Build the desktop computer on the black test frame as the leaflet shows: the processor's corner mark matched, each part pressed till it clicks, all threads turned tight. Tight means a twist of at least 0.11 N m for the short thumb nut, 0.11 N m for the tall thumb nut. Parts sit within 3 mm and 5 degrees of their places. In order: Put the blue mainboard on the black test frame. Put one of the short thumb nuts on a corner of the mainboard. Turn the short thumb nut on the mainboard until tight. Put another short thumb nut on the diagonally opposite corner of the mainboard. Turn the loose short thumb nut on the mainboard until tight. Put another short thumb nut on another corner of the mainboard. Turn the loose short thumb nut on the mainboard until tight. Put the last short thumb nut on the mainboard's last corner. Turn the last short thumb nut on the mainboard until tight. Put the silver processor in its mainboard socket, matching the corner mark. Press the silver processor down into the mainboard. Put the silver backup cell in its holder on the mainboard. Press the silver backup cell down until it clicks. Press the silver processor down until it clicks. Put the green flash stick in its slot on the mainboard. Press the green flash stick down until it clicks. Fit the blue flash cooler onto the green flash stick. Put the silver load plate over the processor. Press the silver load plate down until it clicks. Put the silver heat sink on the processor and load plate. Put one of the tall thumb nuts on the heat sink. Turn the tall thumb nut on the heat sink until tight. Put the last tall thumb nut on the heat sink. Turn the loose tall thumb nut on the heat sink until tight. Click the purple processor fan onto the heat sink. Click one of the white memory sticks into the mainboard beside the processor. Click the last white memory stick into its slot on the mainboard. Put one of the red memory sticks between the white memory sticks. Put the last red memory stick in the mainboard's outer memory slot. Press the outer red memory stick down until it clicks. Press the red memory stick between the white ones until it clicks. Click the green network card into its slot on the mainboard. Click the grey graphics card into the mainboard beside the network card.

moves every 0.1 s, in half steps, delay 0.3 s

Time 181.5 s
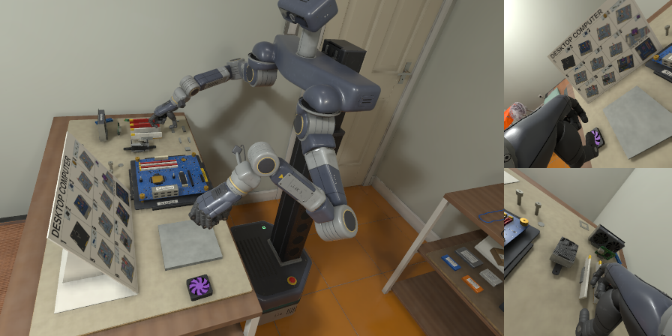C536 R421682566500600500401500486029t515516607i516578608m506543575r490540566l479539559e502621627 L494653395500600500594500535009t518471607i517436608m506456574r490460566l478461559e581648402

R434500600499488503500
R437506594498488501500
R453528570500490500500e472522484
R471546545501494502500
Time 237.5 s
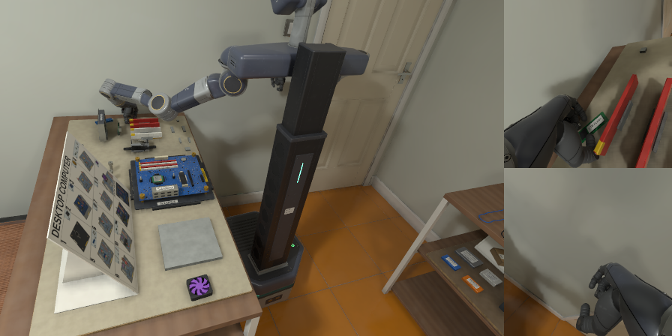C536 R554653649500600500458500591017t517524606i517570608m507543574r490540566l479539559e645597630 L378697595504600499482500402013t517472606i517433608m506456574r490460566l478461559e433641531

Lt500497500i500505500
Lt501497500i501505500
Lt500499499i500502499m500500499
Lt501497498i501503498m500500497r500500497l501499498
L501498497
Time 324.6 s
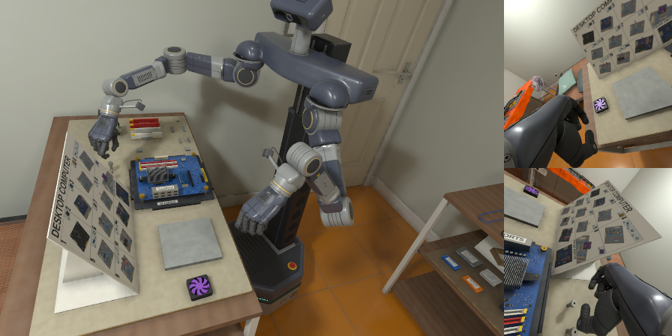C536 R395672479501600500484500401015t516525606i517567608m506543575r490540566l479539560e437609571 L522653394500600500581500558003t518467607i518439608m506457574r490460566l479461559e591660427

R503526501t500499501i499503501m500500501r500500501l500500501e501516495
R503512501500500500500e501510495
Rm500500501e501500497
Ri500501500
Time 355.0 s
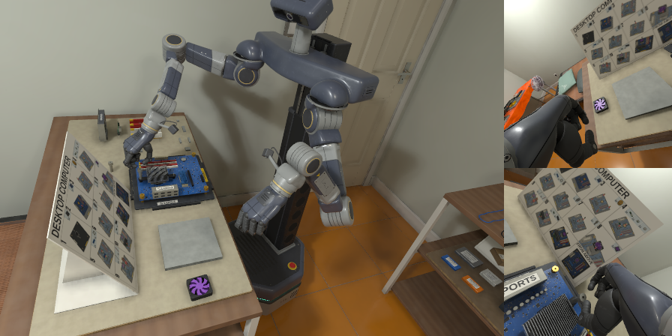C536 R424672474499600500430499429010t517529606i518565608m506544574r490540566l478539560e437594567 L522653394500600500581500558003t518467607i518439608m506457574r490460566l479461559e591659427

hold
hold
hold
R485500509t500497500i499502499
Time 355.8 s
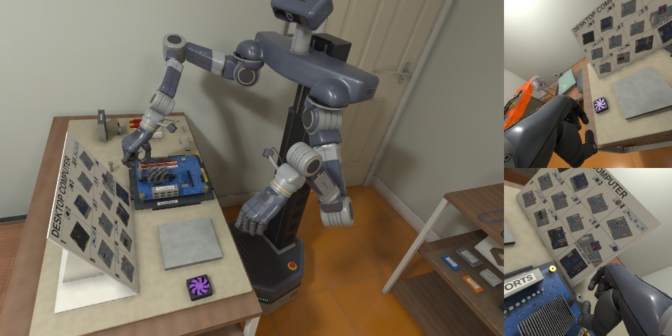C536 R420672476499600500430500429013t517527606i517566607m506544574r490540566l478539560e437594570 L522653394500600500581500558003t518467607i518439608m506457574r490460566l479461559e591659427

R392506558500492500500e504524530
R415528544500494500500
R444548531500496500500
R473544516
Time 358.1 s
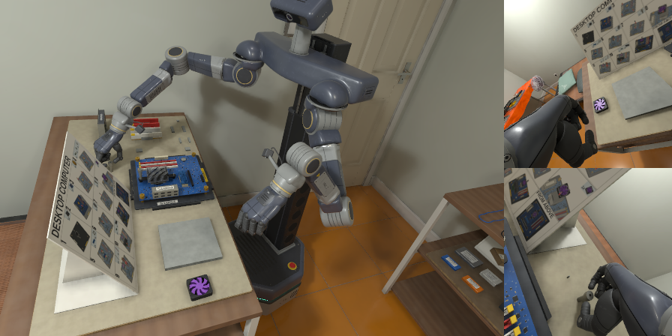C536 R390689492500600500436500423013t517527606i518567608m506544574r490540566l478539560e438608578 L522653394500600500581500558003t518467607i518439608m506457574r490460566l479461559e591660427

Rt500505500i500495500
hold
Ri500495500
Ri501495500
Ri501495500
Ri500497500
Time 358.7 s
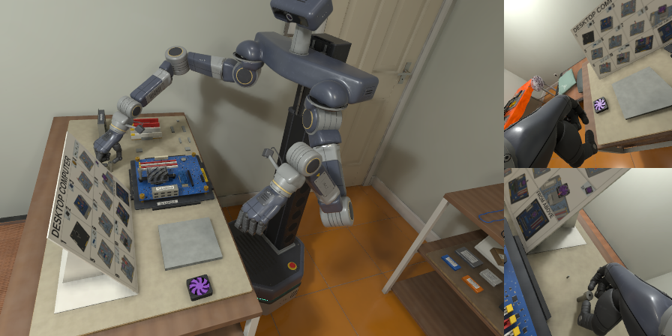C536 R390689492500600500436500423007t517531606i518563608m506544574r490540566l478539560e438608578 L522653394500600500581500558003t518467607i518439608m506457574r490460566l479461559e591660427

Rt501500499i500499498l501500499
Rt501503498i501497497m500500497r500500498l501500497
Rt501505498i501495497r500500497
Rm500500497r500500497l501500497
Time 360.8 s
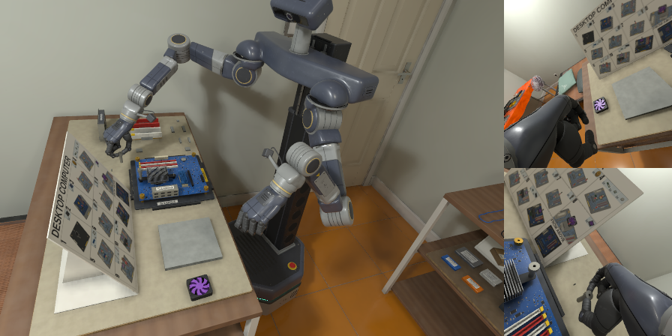C536 R401675490500600500436500423004t518533606i518559608m507545563r490543556l478542551e439597582 L522653394500600500581500558003t518467607i518439608m506457574r490460566l479461559e591659427

R519498505500496500500
R542494508500492500500
R571490513500484500500e510484524
R597488518500476500500e514480531
R614488523500474500500e517480536
R618488522500472500500e517484532
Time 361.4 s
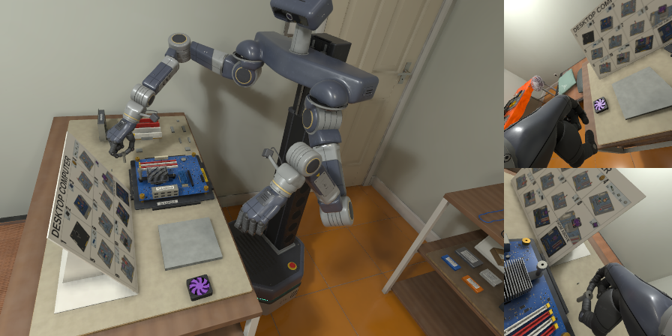C536 R407675491500600500440500420004t518533606i518559608m507545563r490543556l478542551e441595585 L522653394500600500581500558003t518467607i518439608m506457574r490460566l479461559e591659427

R621490523502470499500e516486530
R620488521502470499500e514486527
R619486515499464498500e511484514
R611484506499456498500e505502509
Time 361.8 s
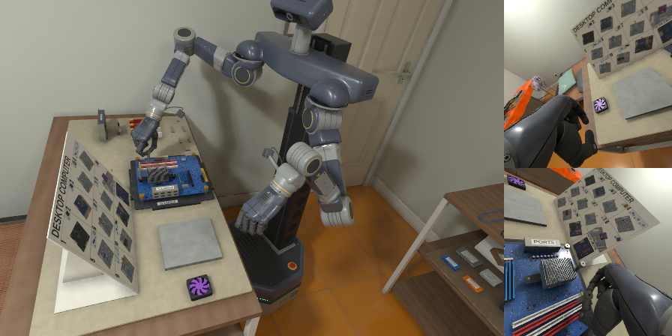C536 R432672495499600500457500410004t518533606i518559608m507545563r490543556l478542551e445591593 L522653394500600500581500558003t518467607i518439608m506457574r490460566l479461559e591659427

R572480485499448498500e495502487
R528478462499442498500e482506471
R488478444499442498500
R467488441498446497500
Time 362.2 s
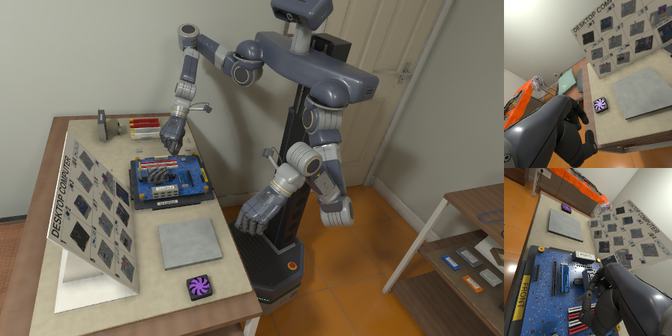C536 R456669497500600500486500401004t518533606i518559608m507545563r490543556l478542551e446590595 L522653394500600500581500558003t518467607i518439608m506457574r490460566l479461559e591659427

R470518455496460498500
R482546474497476499500
R494546490498488501500e493536481
R500530500
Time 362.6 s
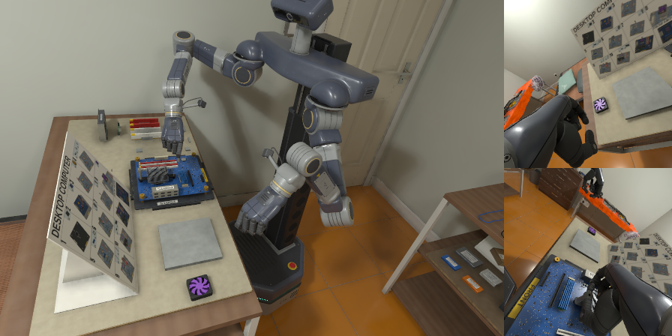C536 R453666485502600499527498404004t518533606i518559608m507545563r490543556l478542551e440602586 L522653394500600500581500558003t518467607i518439608m506457574r490460566l479461559e591659427

R501514502
hold
hold
hold
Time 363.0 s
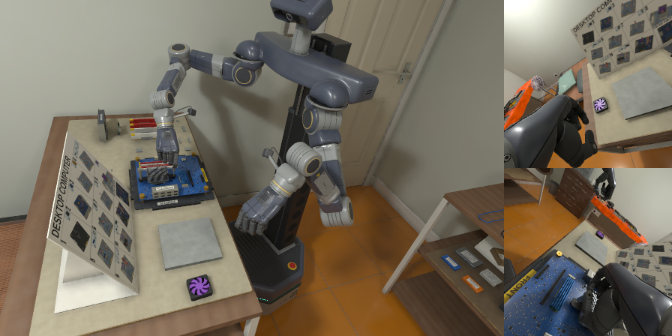C536 R451675483502600498534498406004t518533606i518559608m507545563r490543556l478542551e440607583 L522653394500600500581500558003t518467607i518439608m506457574r490460566l479461559e591660427

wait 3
R501500502
R501504502
R501506502498500501500
R501508502
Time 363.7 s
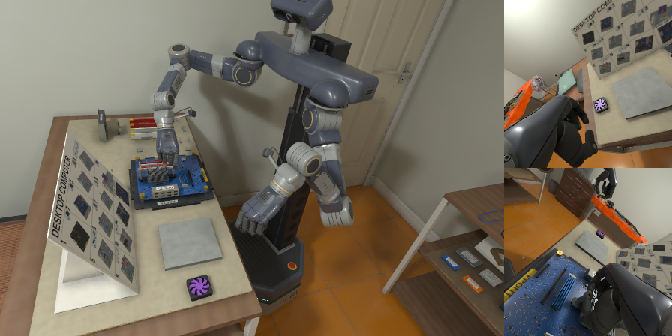C536 R451675483502600498534498406004t518533606i518559608m507545563r490543556l478542551e440607583 L522653394500600500581500558003t518467607i518439608m506457574r490460566l479461559e591660427

R502510503
R499510503
R499506503
R501504502
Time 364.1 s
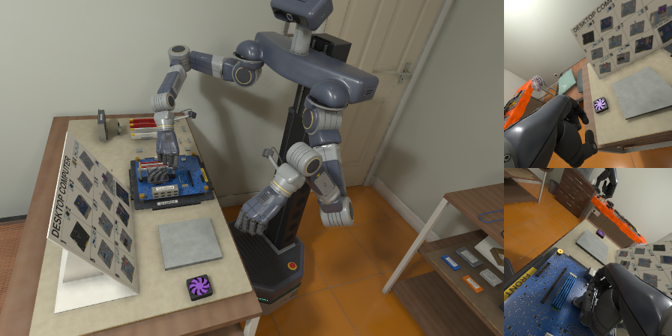C536 R451677483501600497534497406004t518533606i518559608m507545563r490543556l478542551e440608583 L522653394500600500581500558003t518467607i518439608m506457574r490460566l479461559e591660427

hold
hold
hold
hold
hold
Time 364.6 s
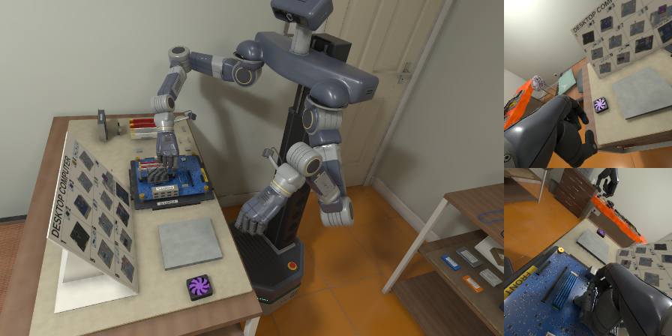C536 R451678483501600497534497406005t518533606i518560608m507545563r490543556l478542551e440609583 L522653394500600500581500558003t518467607i518439608m506457574r490460566l479461559e591660427

Rt500502499i501496498
Rt501500500i500499500
Rt500498500i500501500
Rt500497500i500503500
Rt500496500i500503500
Rt500498500
Ri500502500m500499502r500499502l500499501
Rm500499506r500498504l500498504
R509500504m500498507r500496505l501497504
R524504509504500502500m500499507r500499506l501499505
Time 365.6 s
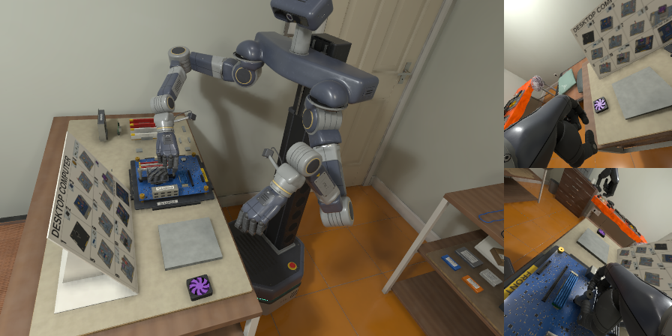C536 R451678483501600497534497406010t518529606i518563608m507545563r490543556l478542551e440609583 L522653394500600500581500558003t518467607i518439608m506457574r490460566l479461559e591660427

R520504518507500503500m500500505r500500504
R504502526m500501504r500501503l500500502
R488500519r500500502l500500502
R480498498r500500502e499504494
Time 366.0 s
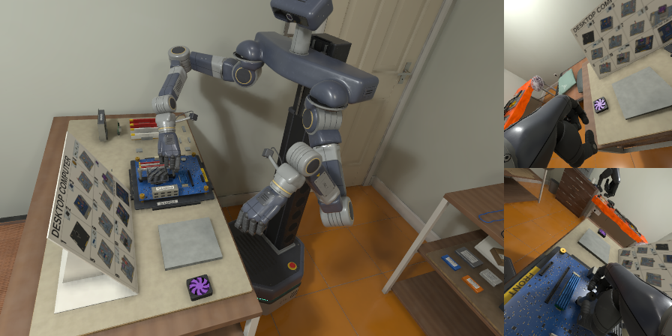C536 R454679484500600499534499406009t518529606i518564608m507543571r490540562l479539556e440607583 L522653394500600500581500558003t518467607i518439608m506457574r490460566l479461559e591660427

R474498488i499500499l500500502e495504484
R462500490r500499501e498508492
R468500486i499496498l501500501e496508486
R497500464e489502462
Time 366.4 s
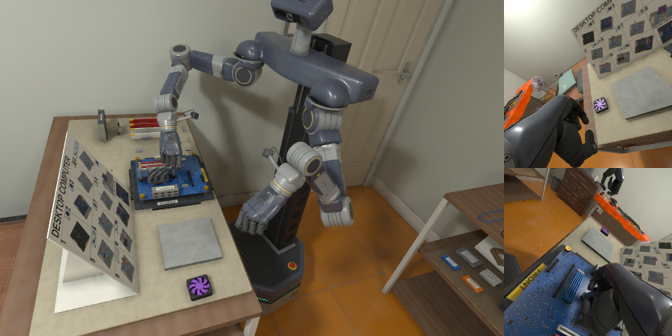C536 R452679486500600500535500406010t518529606i518566609m507544574r490541565l478539558e440608584 L522653394500600500581500558003t518467607i518439608m506457574r490460566l479461559e591659427

R521498464e489498462
R526498493e497490490
R531498512i500500501e501492506
R538498510t502502500e500492500
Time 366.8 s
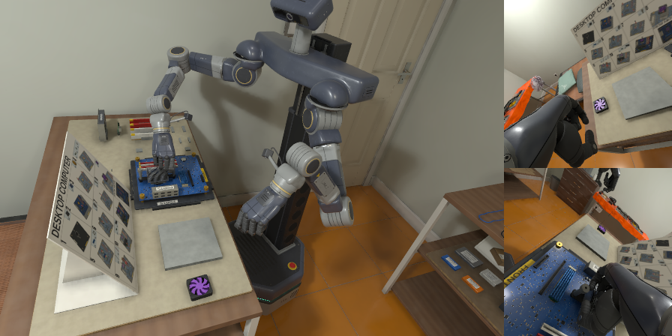C536 R449679480500600500534500406010t518529606i518564607m507544574r490540566l479539559e438609578 L522653394500600500581500558003t518467607i518439608m506457574r490460566l479461559e591660427

R533498515e502492511
R510498536t503504499e511502538
R485500537e512504539
R476500510t500500499e503508510
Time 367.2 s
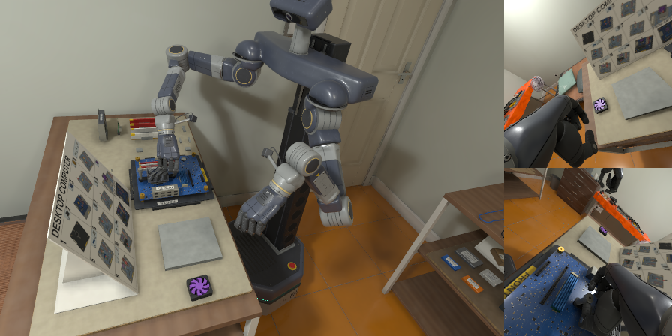C536 R454679482500600500534500406011t517527608i518564608m507544574r490540566l479539559e439606580 L521653394500600500581500558003t518467607i518439608m506457574r490460566l479461559e591660427

R472500491t500499500e497508490
R463500492i500500499e498508492
R468500486
R497500464i500495498
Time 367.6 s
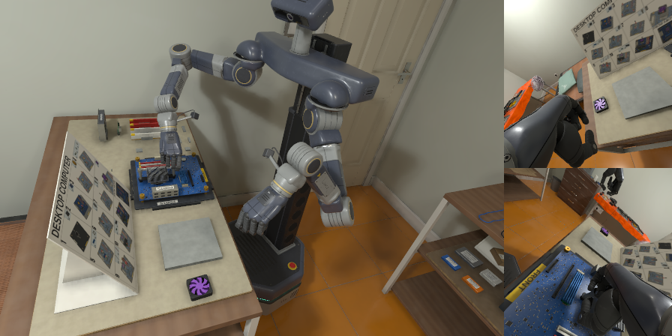C536 R452679486501600500535500406009t518530606i518565609m507544574r490540566l479539559e440608584 L522653394500600500581500558003t518467607i518439608m506457574r490460566l479461559e591660427

R521498464
R526498493i500499500
R531498512e501490506
R538500510i500501500e499484498
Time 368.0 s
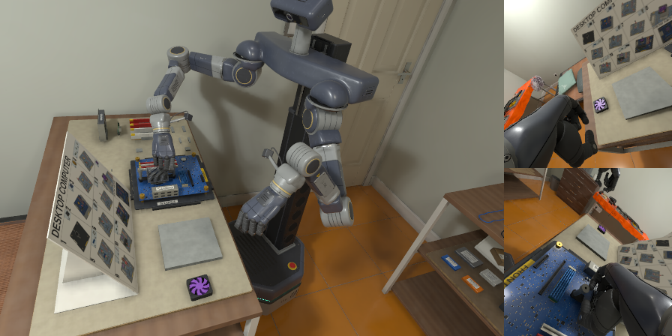C536 R449679480500600500534500406009t518529607i518564607m507544574r490540566l479539559e438609578 L522653394500600500581500558003t518467607i518439608m506457574r490460566l479461559e591659427

R534500517t504502499
R513498537t504504498
R484498535
R476500510t500500499
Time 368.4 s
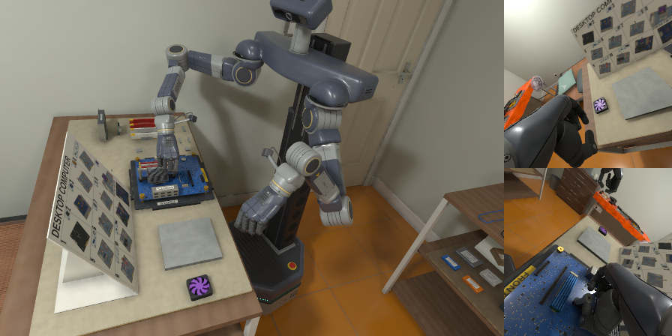C536 R454679482500600500534500406012t516527608i518564608m507544574r490540566l479539559e439606580 L521653394500600500581500558003t518467607i518439608m506457574r490460566l479461559e591660427

R473500493t499499500
R462500495
R471500487i500496500e495502484
R497500464e488496456
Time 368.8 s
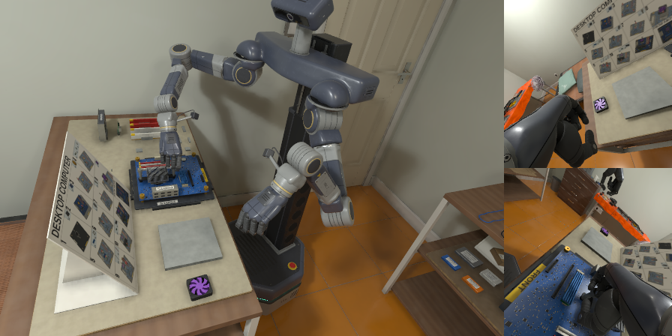C536 R452679486500600500535500406009t518530606i518566608m507544574r490540566l479539559e440608584 L522653394500600500581500558003t518467607i518439608m506457574r490460566l479461559e591659427

R521498464e489496462
R526498493e498496492
R531498512i500501499e501492506
R538500510i500501500e499486498
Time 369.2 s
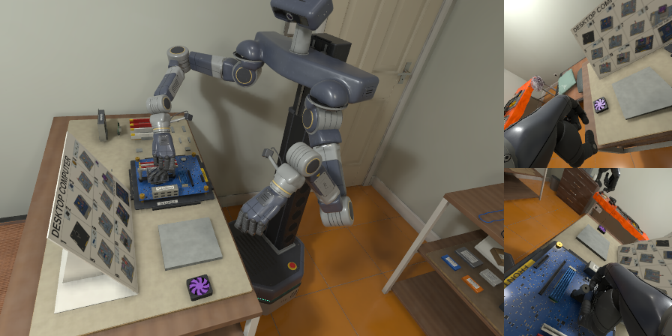C536 R448679480500600500534500406009t517529606i518564608m507544574r490540566l479539559e438608578 L522653394500600500581500558003t518467607i518439608m506457574r490460566l479461559e591659427

R534500517t505502500
R513498537
R484498535
R476498510t500500499
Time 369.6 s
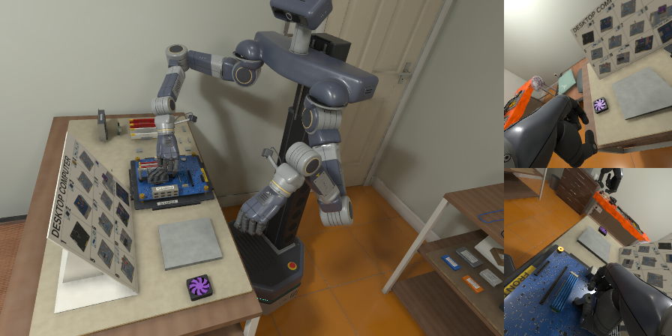C536 R453679482500600500534500406011t515527608i518564608m507544574r490540566l479539559e439606580 L521653394500600500581500558003t518467607i518439608m506457574r490460566l479461559e591660427

R473500493t499500500
R463500492
R471502487t499500500i499496498
R498502466i500495498e488494461
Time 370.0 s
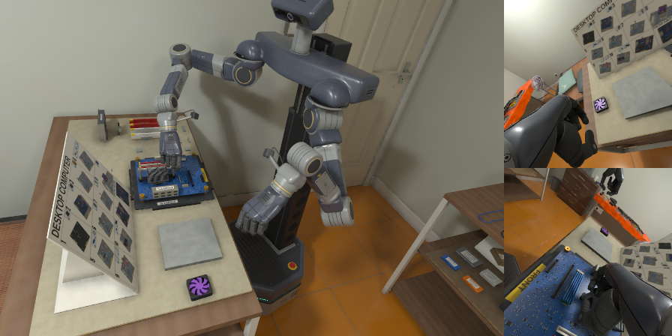C536 R452679486500600500535500406010t518530606i518566609m507544574r490540566l479539559e440608584 L522653394500600500581500558003t518467607i518439608m506457574r490460566l479461559e591659427

R521498464
R527496491
R531498512i500501500
R538500512
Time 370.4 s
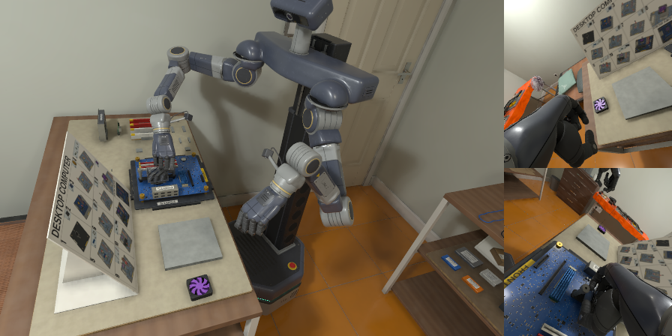C536 R449679481500600500534500406009t517530606i518564607m507544574r490540566l479539559e438607578 L522653394500600500581500558003t518467607i518439608m506457574r490460566l479461559e591660427

R532500518t505502499
R513498537t506503498
R486498534e511500533
R477498509t500501500
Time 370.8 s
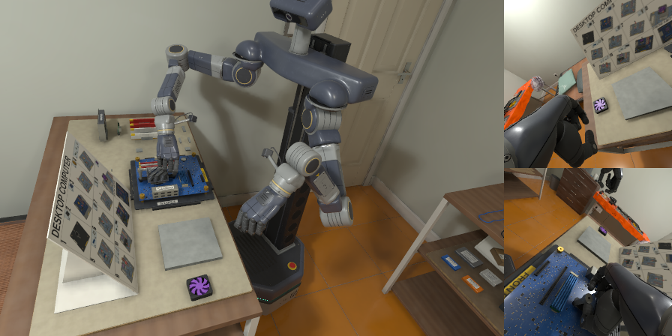C536 R453679482500600500534500406011t515528608i518564607m507544574r490540566l479539559e439606580 L521653394500600500581500558003t518467607i518439608m506457574r490460566l479461559e591660427

R473500493t499500500
R461500493i500499500
R471502487i500496500
R498502466
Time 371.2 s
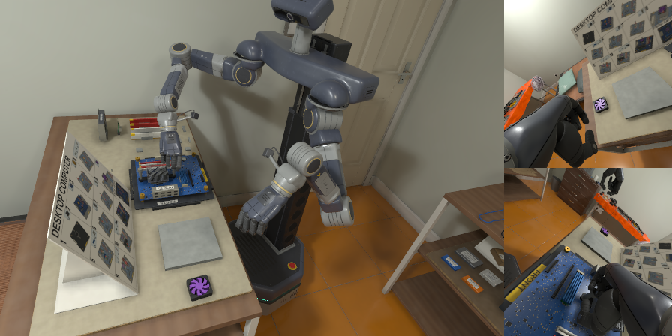C536 R452679486500600500535500406009t519530606i518566608m507544574r490540566l479539559e440607584 L522653394500600500581500558003t518467607i518439608m506457574r490460566l479461559e591659427

R521498464e489496462
R527498491e496486489
R531498512i500501500
R538498510t502501500
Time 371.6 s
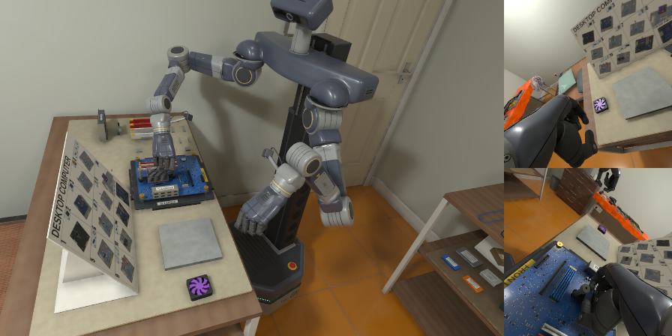C536 R448679481500600500534500406009t518530606i518564608m507544574r490540566l479539559e438608578 L522653394500600500581500558003t518467607i518439608m506457574r490460566l479461559e591659427

R534498517
R514498536t505503499
R487498536t502502499
R476500510t500501500e503508510
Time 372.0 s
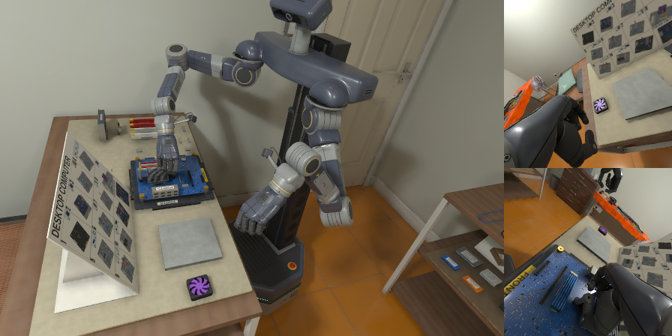C536 R453679482500600500534500406011t515528608i518564608m507544574r490540566l479539559e439606580 L521653394500600500581500558003t518467607i518439608m506457574r490460566l479461559e591659427

R472500491t499500500e497506490
R463500492e498508492
R471502487i499497499e495504484
R498502466t500499500i500495498e489500462
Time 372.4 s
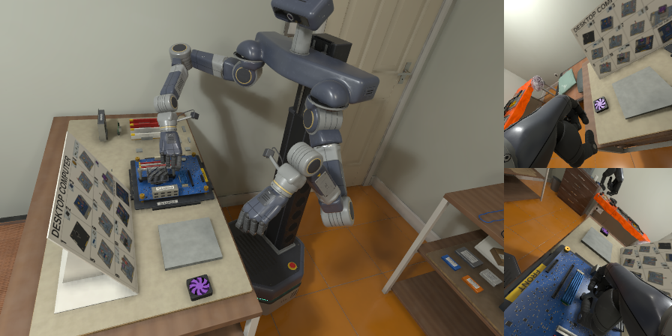C536 R452679486500600500535500406009t518530606i518566608m507544574r490540566l479539559e440607584 L522653394500600500581500558003t518467607i518439608m506457574r490460566l479461559e591659427

R521498464e489496462
R528498492i500499500e497492490
R522498517
R513498525
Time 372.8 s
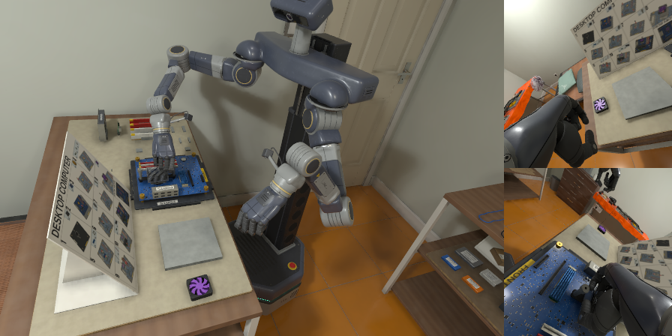C536 R448679480500600500534500406009t518530606i518564608m507544574r490540566l479539559e438607578 L522653394500600500581500558003t518467607i518439608m506457574r490460566l479461559e591660427

R510498520t503501499i500501500
Rt502501499
R499500503
hold
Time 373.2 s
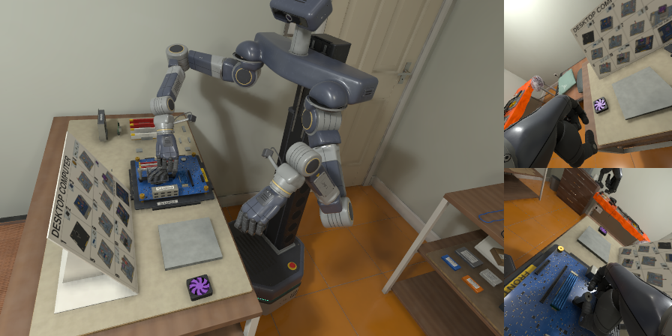C536 R451679483500600500534500406009t517529607i518564608m507544574r490540566l479539559e439606581 L522653394500600500581500558003t518467607i518439608m506457574r490460566l479461559e591660427

hold
Rt499500501
hold
hold
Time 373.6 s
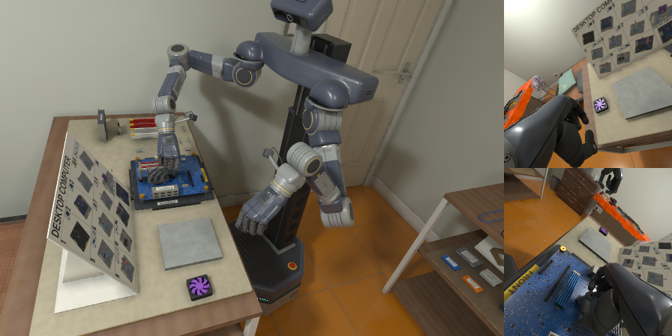C536 R452679483500600500534500406009t518530606i518565608m507544574r490540566l479539559e439607581 L522653394500600500581500558003t518467607i518439608m506457574r490460566l479461559e591660427

R513500506
R522500513
R512498521
R496498524
R484498508
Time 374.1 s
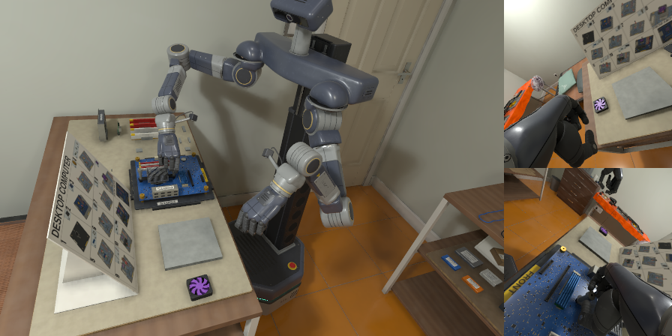C536 R453679484500600500534500406009t517530607i518565608m507544574r490540566l479539559e439606582 L522653394500600500581500558003t518467607i518439608m506457574r490460566l479461559e591660427

R476500491e497504490
R468500489
R462500490i499498500
R481502476i500495499
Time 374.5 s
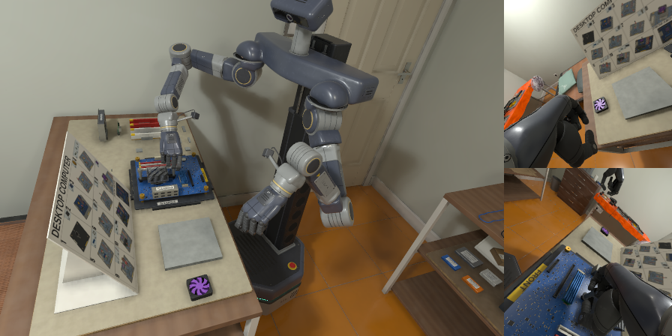C536 R453679487500600500535500406009t517530607i518565608m507544574r490540566l479539559e440607584 L522653394500600500581500558003t518467607i518439608m506457574r490460566l479461559e591660427

R511500461i500495499
R526498477i500499499
R529496506e500490500
R533498513i500501500e500484504
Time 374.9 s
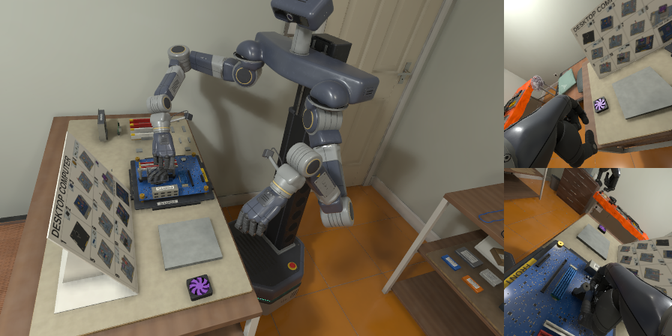C536 R448679482500600500534500406009t517530607i518564608m507544574r490540566l479539559e438608579 L522653394500600500581500558003t518467607i518439608m506457574r490460566l479461559e591660427

R538500510t504502499
R523498526
R497498542t504504497
R480500526t501501499
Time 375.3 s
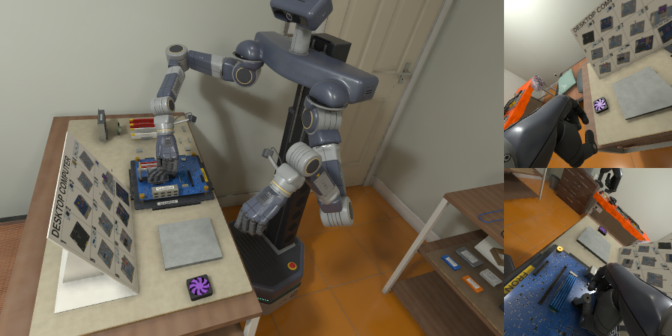C536 R452679482499600500534501406011t514527608i518564608m507544574r490540566l479539559e438605579 L521653394500600500581500558003t518467607i518439608m506457574r490460566l479461559e591660427

R475500497e499508494
R468500489t499499501e496508486
R463500492e498506492
R482502478i500496499e493504476
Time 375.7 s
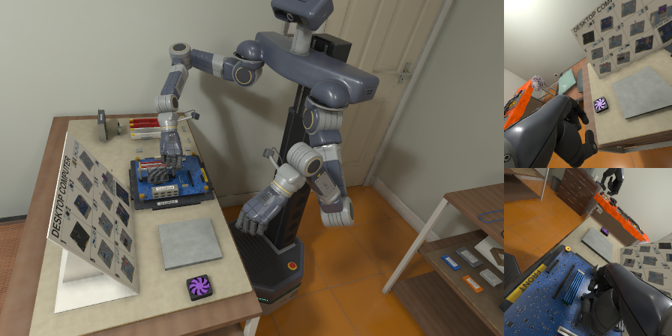C536 R453679487500600500535500406008t519531606i518564608m507544574r490540566l479539559e440607584 L522653394500600500581500558003t518467607i518439608m506457574r490460566l479461559e591659427

R510500459i500496499e488500456
R525498476i500499500e492496472
R529498506e499488503
R534498514t501501499e501490506
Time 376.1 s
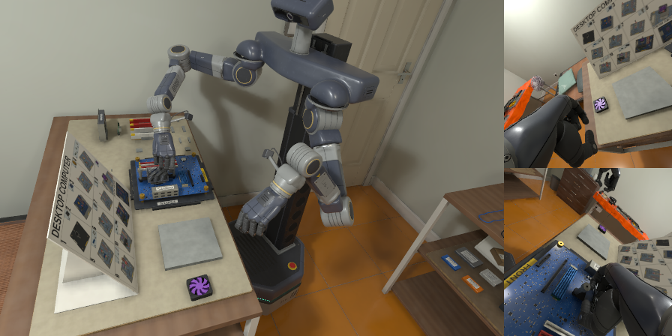C536 R448679482500600500534500406009t518529607i518564608m507544574r490540566l479539559e438608578 L522653394500600500581500558003t518467607i518439608m506457574r490460566l479461559e591659427

R538498512e500490504
R524498528t505503499e506498522
R499498540t504503498e513506541
R479500524t501501500e507504524
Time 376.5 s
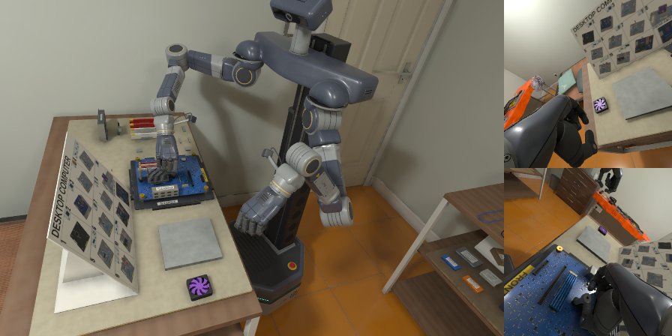C536 R452679482500600501534501406011t514527608i518564608m507544574r490540566l479539559e438605579 L521653394500600500581500558003t518467607i518439608m506457574r490460566l479461559e591659427

R475500497
R467500492t499499500
R461500493
R481502476
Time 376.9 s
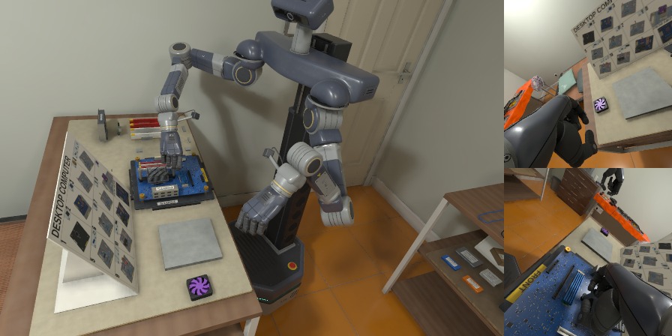C536 R453679487500600500535500406008t519530606i518564608m507544574r490540566l479539559e440606584 L522653394500600500581500558003t518467607i518439608m506457574r490460566l479461559e591660427

R511500461i500496498
R525498476i500499499e492494472
R528498504e499486498
R533498513t501501500e500486504
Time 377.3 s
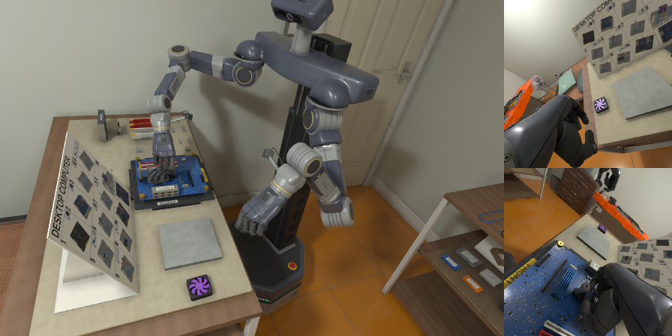C536 R448679482500600500534500406010t518529606i518564608m507544574r490540566l479539559e438608579 L522653394500600500581500558003t518467607i518439608m506457574r490460566l479461559e591659427

R539498511
R525498527t505502499
R501498541t505503498
R480500526t501501499
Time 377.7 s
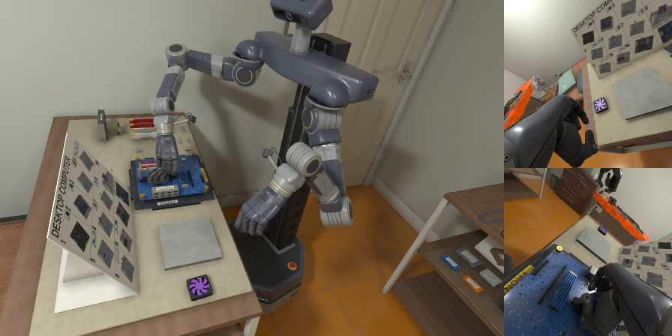C536 R452679482499600500534501406011t514528607i518564607m507544574r490540566l479539559e438605579 L521653394500600500581500558003t518467607i518439608m506457574r490460566l479461559e591660427

R477500497
R481500488t499500500e495502484
Re498498492
Ri500499500
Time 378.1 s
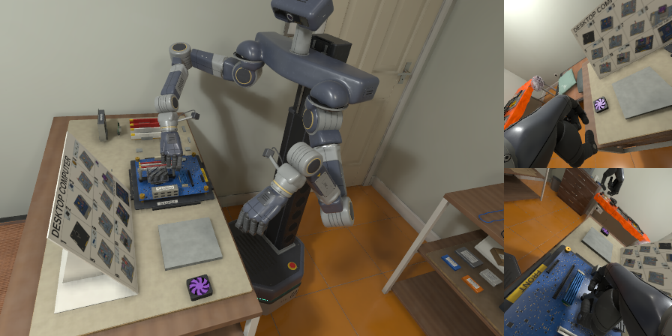C536 R453679487500600500535500406009t519530606i518564607m507544574r490540566l479539559e440607584 L522653394500600500581500558003t518467607i518439608m506457574r490460566l479461559e591660427

hold
R490498503i500498500
R480500505i500496499
R473500502
